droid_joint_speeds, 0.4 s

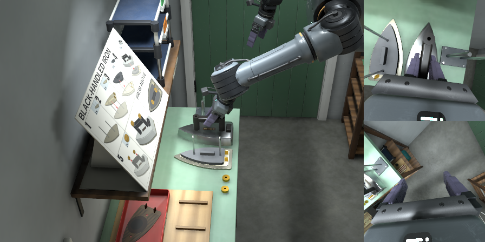R joints 0 100 -48 142 -31 -37 -33, 245 -370 1021, 27 0 -96, -47 -87 -13, 94. L joints 66 10 -116 91 -50 -53 -18, 432 10 891, 50 -2 -87, -3 -100 0, 27. Torso joints 672. Base. Camera 325 1468 2178, 11 -74 -66, -99 -9 -6

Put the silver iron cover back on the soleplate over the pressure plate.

[0.00, -0.01, 0.00, 0.00, 0.00, 0.00, -0.01, 0.00, 0.13, 0.13, 0.36, 0.40, -0.74, -0.02, 0.44, 1.00, 0.002, 0.000, 0.000, 0.000]
